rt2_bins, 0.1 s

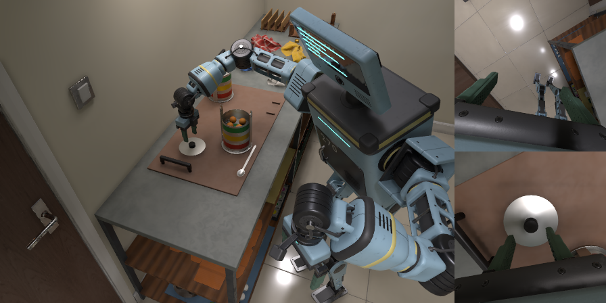R 510 -508 88, -1 0 -100, -83 -56 1, 54. L 498 340 358, 0 0 -100, 0 -100 0, 110. Base. Camera 779 627 1077, -27 -67 -69, -92 40 -4

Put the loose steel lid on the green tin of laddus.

0 128 128 128 128 128 128 129 128 128 128 128 128 128 0 128 128 128
